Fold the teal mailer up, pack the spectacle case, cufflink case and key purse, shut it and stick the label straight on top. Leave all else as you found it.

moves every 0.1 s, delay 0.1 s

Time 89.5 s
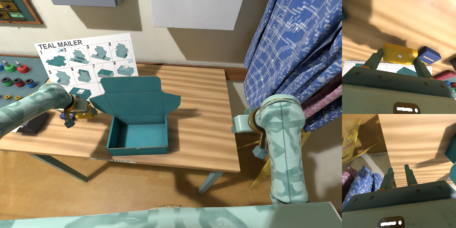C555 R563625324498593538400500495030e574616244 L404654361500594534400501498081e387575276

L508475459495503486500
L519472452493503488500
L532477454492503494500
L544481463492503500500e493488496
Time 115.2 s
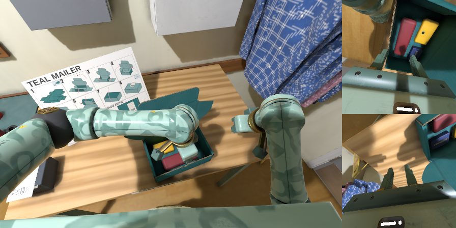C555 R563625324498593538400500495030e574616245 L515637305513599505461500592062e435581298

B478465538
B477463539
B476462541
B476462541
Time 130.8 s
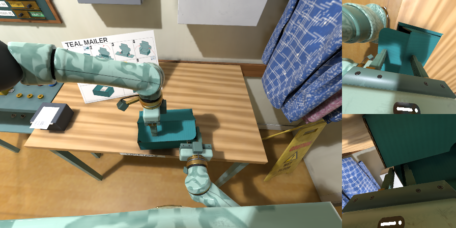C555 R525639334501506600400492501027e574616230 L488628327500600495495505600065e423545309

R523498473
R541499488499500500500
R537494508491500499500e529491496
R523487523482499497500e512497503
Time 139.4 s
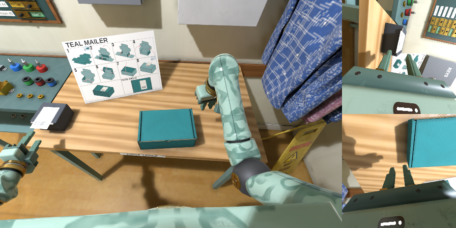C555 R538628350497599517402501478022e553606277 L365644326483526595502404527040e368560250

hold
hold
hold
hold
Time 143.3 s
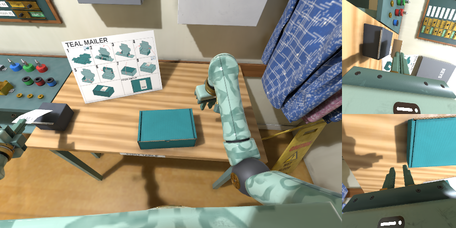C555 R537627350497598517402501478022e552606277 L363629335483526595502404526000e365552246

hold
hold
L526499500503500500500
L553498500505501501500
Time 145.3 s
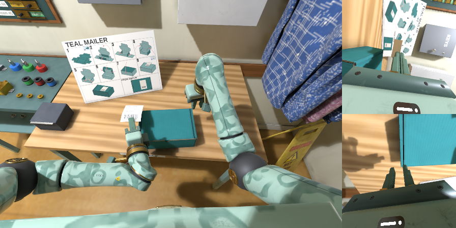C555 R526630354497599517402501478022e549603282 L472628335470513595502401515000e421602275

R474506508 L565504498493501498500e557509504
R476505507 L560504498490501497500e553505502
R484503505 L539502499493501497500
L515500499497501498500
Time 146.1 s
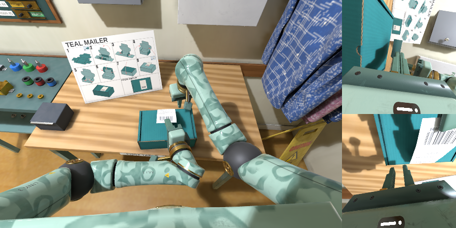C555 R515632358496599517402500478022e546599285 L499629334472525593498403526000e443604276

L500500500
hold
L500500500
hold
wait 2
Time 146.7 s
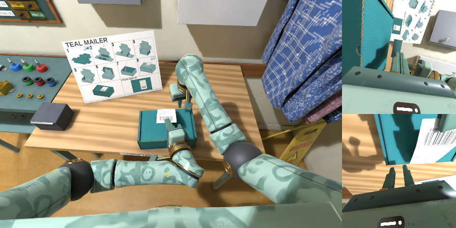C555 R515632358496599517402500478022e546599285 L499630334472525593498403526000e442604276

L506500499
L512501499500499500500
L513504498
L509507498
L505510499
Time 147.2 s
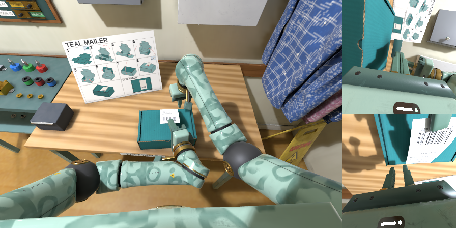C555 R515632358496599517402500478022e546599285 L503631334471525592498403526000e447605275

L501513499
L501515496
R497502498 L501515493
R478513490 L501515492
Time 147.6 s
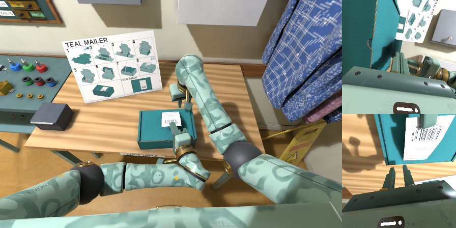C555 R515632358496599517402500478022e546599285 L504636333471525592498403526000e449605273

R460525483 L500514493
R465530485 L499512495
R482528492 L499510496e503500500
R495518498 L501506498
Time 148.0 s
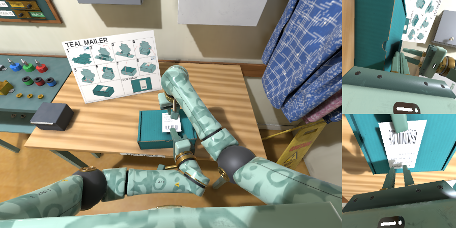C555 R503643353497599516402501478022e543600283 L504642330471525592498403526000e451606272

R500506500
hold
hold
hold
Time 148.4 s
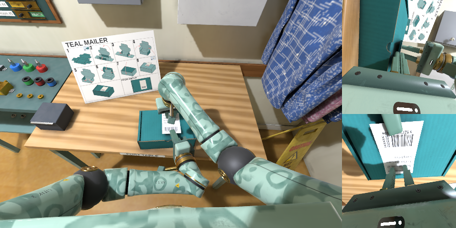C555 R502645353496599516402500478021e543600283 L504643330471525592498403526000e451606272

hold
L501499499
hold
hold
R501502502 L501494497500500500522
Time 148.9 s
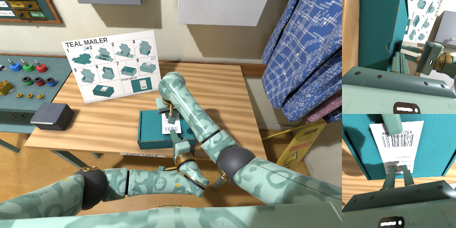C555 R502645353496599516402500478021e543600283 L504643330471525592498403526000e451606272

R501502503 L501490493
R501502503 L502492481
L502496473500500500478
L501503473500501500500
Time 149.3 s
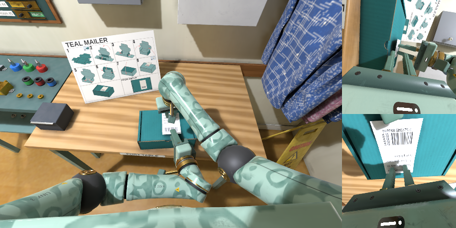C555 R502645353496599516402500478022e542600284 L505640324471525592498403526005e450609268

L500510480
L500519492
R501502500 L501523502
R501502491501501500500 L500516505500501500500
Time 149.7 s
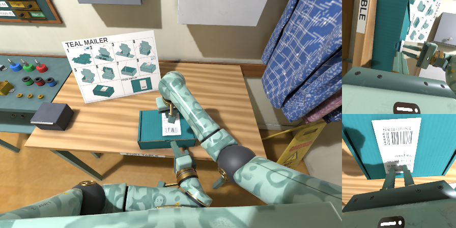C555 R502645353496599516402500478022e543600284 L505645319471525593498403526000e450610264

R501502480
R502502473
R502502473 L500500499
R502502473e504512479
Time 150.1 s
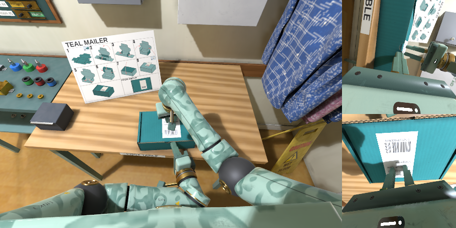C555 R502645346496598518402500479022e543604277 L505648319472525593499403526000e451610265

R502502473e508511482
R502501473e511510484
R501501475e508509485
R501501484
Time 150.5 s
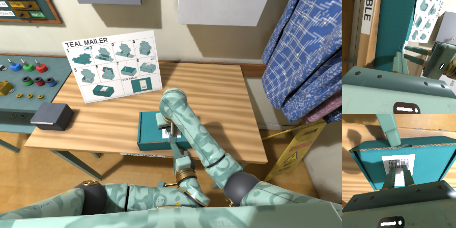C555 R503646333496598518402500479022e547610268 L505649319472525593499403526000e451610264

hold
Re512498510
Re525495521
Re531491527
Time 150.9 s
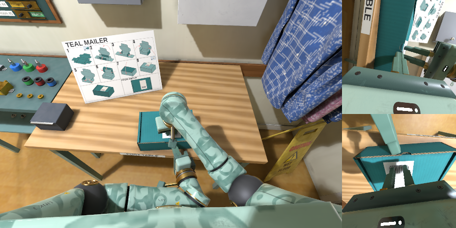C555 R503646332496598517402500479022e549610268 L505649319472525593499403526000e451610264

R501501501e531487529
Re530483531
R501501501e527480531
R501502501500500500500e525477531
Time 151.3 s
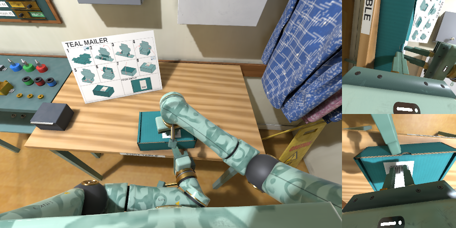C555 R503646332496598517402500478022e564603283 L505649319472525593499403526000e451610264

R501502501e521475530
R507490503500500500540e520475526 L492495496500500500540e490501502
R516469506500500500540e522477521 L477487489500500500540e472503499
R525453509500500500524e527475518 L461480487500499500540e455503496
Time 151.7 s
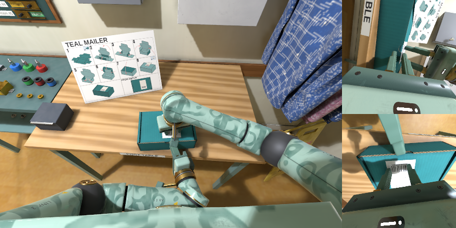C555 R504643332496599517402500478057e570596291 L502647318472525593499403526030e450610264

R534452511e533472516 L450478490500499500526e446500496
R541453513 L444477495e442495497
R543454514 L443478498e442490498
R534464511 L456482498
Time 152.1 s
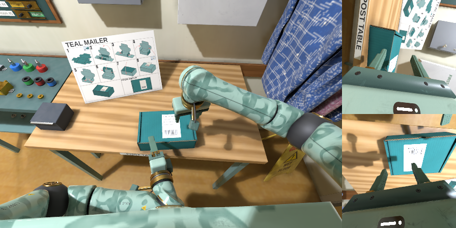C555 R521621337496598517402500478066e587582298 L479637315472526593498404527066e422609263

R517481505 L478490499
hold
L499500500
hold
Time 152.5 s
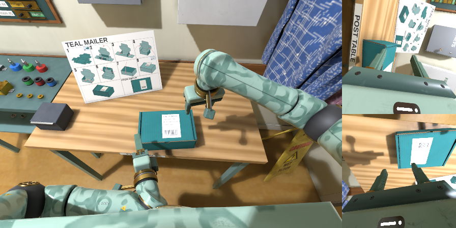C555 R526616338496598517402500478066e591579299 L473635315472526593498403526066e417607263

hold
hold
R499499500
L499500499
hold
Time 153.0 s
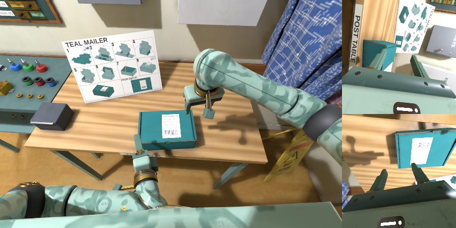C555 R525616338496598517402500478066e590579299 L473635315472525593499403526066e417607263

hold
hold
R500500500 L477491499500500500527
L454482498
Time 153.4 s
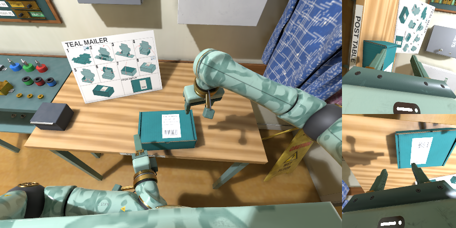C555 R525616338496598517402500478066e590579299 L469634314472525593499403526068e413606262

L443478497e445471496
L447480496e451469496
L467486498
L488494499
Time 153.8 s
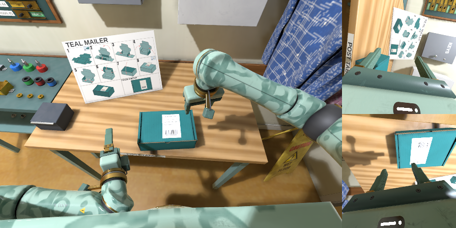C555 R525616339496598517402500478066e591579299 L450627313472526593498404526093e394595261

hold
hold
hold
L500500500
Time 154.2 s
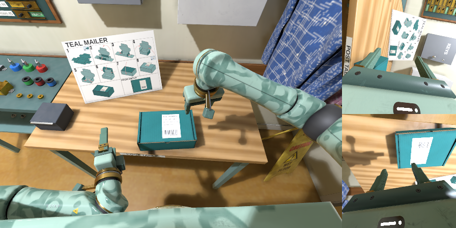C555 R525616339496598517402500478066e591579299 L449626313472525593498403526093e394595260

L500500500
hold
hold
hold
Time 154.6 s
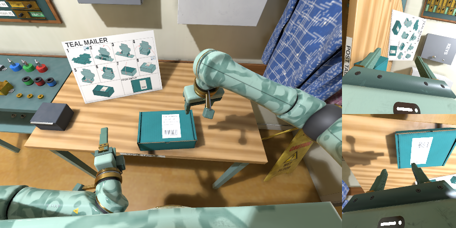C555 R525616339496598517402500478066e590579299 L449626313472525593498403526093e394595260

hold
hold
hold
hold
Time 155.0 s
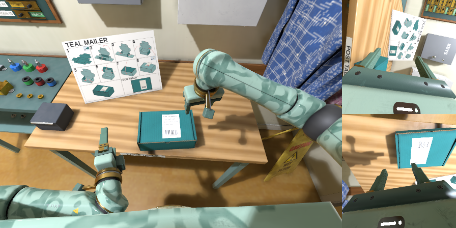C555 R525616339496598517402500478066e591579299 L449627313472525593498403526093e394595260

done
